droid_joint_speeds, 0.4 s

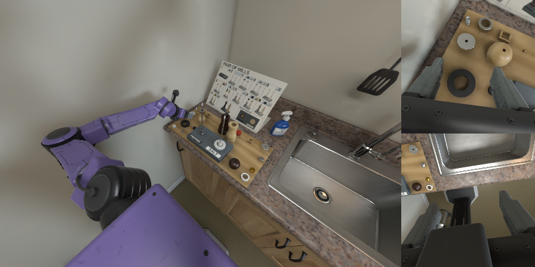R joints 143 0 18 27 58 -159 78, 552 -199 487, 0 0 -100, 0 -100 0, 94. L joints 117 106 56 117 40 56 22, 502 514 93, 69 16 -71, 22 -98 0, 73. Torso joints 805. Base. Head 41 49. Camera 109 52 604, 50 43 -75, 66 -75 0

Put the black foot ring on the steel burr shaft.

[0.00, 0.00, 0.00, 0.00, 0.00, 0.00, 0.00, 0.00, -0.01, 0.00, -0.03, -0.02, 0.00, -0.03, 0.01, 0.22, 0.000, 0.000, 0.000, 0.000, 0.00, 0.00]
